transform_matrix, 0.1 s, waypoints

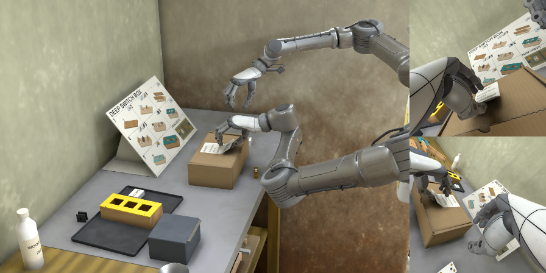R 747 -316 1067, 13 22 -97, 62 74 25, 40, tips 14 23 134, 25 79 135, 7 78 135, -12 79 131. L 717 -128 1008, 55 10 -83, -78 -30 -55, 27, tips 15 -27 134, 25 -70 135, 7 -71 135, -11 -66 130. Base. Camera 34 1345 1803, 42 -80 -43, -90 -44 -4
right matrix: -0.774 0.619 0.133 0.747 0.633 0.743 0.219 -0.316 0.037 0.254 -0.967 1.067; gripper: 0.040; thumb: 0.014 0.023 0.134; index: 0.025 0.079 0.135; middle: 0.007 0.078 0.135; ring: -0.012 0.079 0.131
left matrix: 0.307 -0.779 0.546 0.717 -0.947 -0.304 0.098 -0.128 0.090 -0.548 -0.832 1.008; gripper: 0.027; thumb: 0.015 -0.027 0.134; index: 0.025 -0.070 0.135; middle: 0.007 -0.071 0.135; ring: -0.011 -0.066 0.130
base: 0.000 0.000 0.000

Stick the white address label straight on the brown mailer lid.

right matrix: -0.774 0.619 0.133 0.747 0.633 0.743 0.218 -0.316 0.036 0.253 -0.967 1.067; gripper: 0.039; middle: 0.007 0.079 0.136; ring: -0.011 0.079 0.131
left matrix: 0.339 -0.877 0.341 0.723 -0.938 -0.344 0.047 -0.127 0.076 -0.335 -0.939 1.004; gripper: 0.058; thumb: 0.011 -0.007 0.132; index: 0.025 -0.082 0.135; middle: 0.007 -0.081 0.135; ring: -0.011 -0.082 0.131
